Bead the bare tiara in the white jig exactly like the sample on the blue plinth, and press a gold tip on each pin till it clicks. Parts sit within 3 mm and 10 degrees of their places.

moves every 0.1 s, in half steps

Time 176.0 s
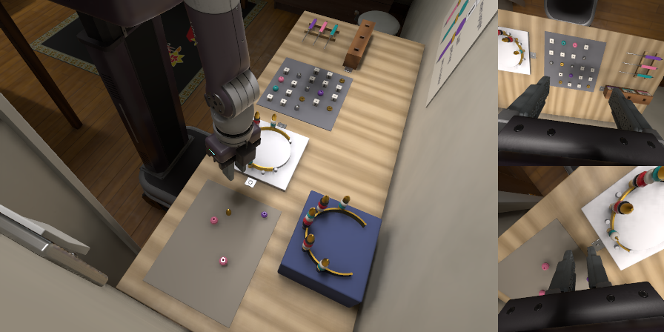C558 R494641331500600501576499565022e476518347 L539588424500600499545501589094e513469443

R485536419497506501500
R488528436
R490520454497504501500
R493508478
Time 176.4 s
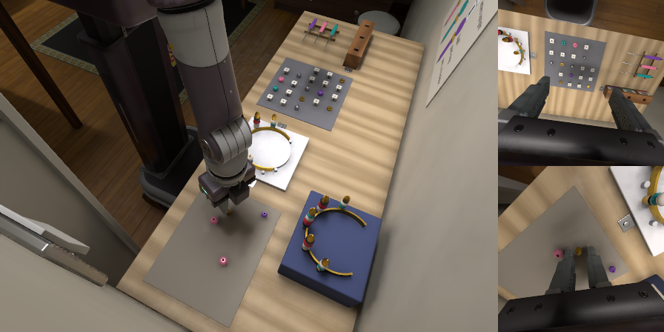C558 R492648317500600501579500562022e474526338 L539588423500600499545501589094e513469443

hold
hold
hold
hold
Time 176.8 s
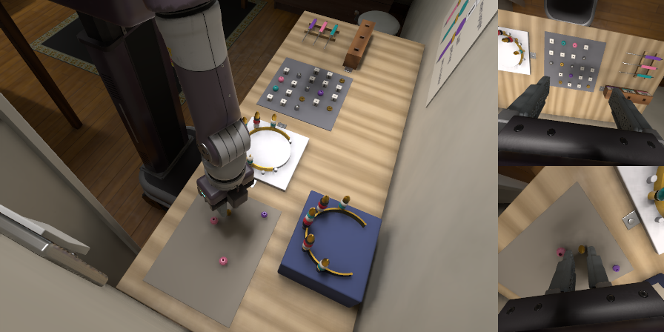C558 R491648316500600500579500561022e474527338 L539588424500600499545501589094e513469443

hold
R502512501
R502524501
R499526502
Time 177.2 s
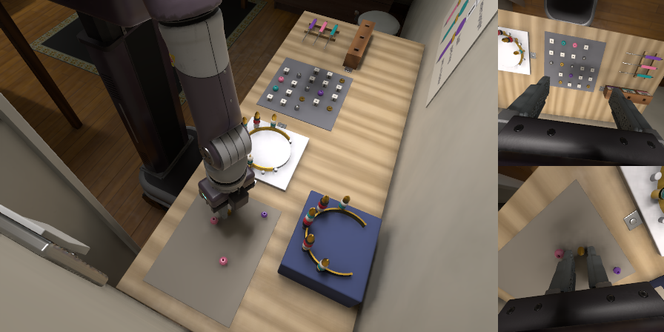C558 R492651316499600500579500561022e474529337 L539588424500600499545501589094e513469443

R499524502
R499518502
R499508502
R499502502
